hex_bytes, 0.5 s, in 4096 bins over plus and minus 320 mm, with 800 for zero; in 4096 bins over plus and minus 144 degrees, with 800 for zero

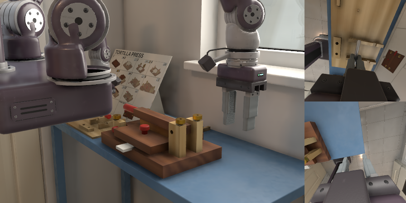R 185 219 705, 0 100 -1, 59 -1 -81, 44. L -192 348 1245, 0 100 1, 80 0 60, 9. Base. Camera 409, 0 24 97, 100 1 0

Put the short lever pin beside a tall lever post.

80080180080080080088961A79C6848008018E8FFF800800800
